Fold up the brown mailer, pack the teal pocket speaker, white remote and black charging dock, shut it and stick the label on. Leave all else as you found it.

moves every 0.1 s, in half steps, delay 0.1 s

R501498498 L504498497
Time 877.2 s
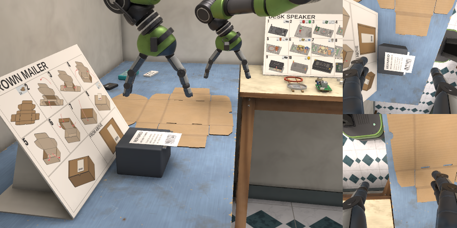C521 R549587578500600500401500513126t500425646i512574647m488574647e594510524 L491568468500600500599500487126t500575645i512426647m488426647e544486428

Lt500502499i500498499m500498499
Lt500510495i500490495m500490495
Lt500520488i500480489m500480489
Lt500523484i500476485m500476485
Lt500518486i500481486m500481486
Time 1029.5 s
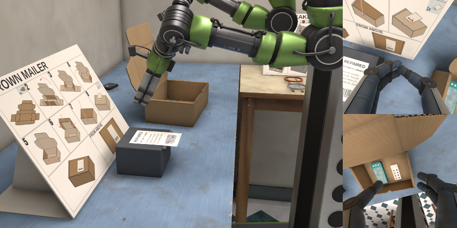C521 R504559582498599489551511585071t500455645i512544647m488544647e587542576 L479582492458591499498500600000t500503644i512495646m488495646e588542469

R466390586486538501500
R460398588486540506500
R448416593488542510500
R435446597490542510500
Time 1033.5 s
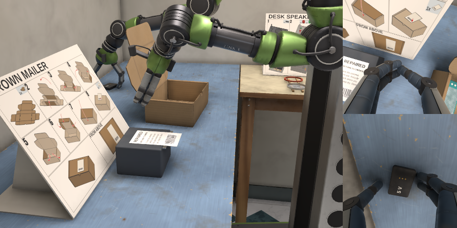C521 R434610628500600500599500486072t500455645i512545646m488544646e528528598 L479582492458591499498500600000t500503644i512495646m488495646e588542469

Rt500505500i500495500m500495500
hold
Rt500505500
Rt500505500i500495500m500495500
Rt500505500i500495500m500495500
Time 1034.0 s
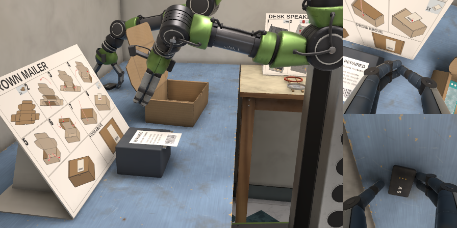C521 R433610628500600500599500486065t500460645i512541646m488542646e528528598 L479582492458591499498500600000t500503644i512495646m488495646e588542469

Rt500505500i500495500m500495500
Rt500505500i500495500m500495500
Rt500505500i500495500m500495500
Rt500505500i500495500m500495500
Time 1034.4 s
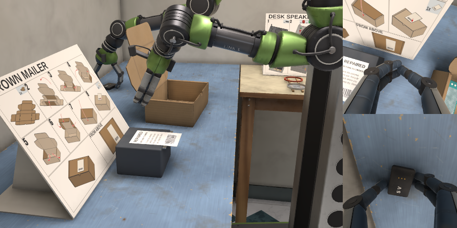C521 R433610628500600500599500486054t500465645i512537646m488537646e528528598 L479582492458591499498500600000t500503644i512495646m488495646e588542469

Rt500505500i500495500m500495500
Rt500501500i500499500m500495500
Rt500499500m500495500
Ri500501500m500495500
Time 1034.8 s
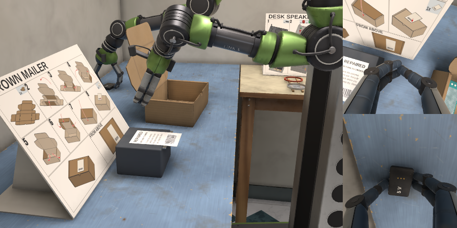C521 R433610628500600500599500486049t500467645i512535646m488531646e528528597 L479582492458591499498500600000t500503644i512495646m488495646e588542469

Rm500495500
hold
Rm500495500
hold
Rm500495500
Rt500506499i500495500m500496499
Rt500518495i500486498m500487497
Rt500528490i500478495m500479494
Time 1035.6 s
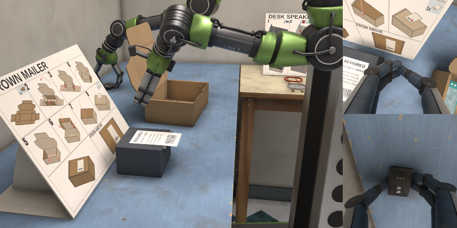C521 R434610628500600500599500486044t500470644i512534646m488529646e528528598 L479582492458591499498500600000t500503644i512495646m488495646e588542469

Rt500528489i500477494m500476492
Rt500528490i500475494m500474492
Rt500527491
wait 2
R503480499
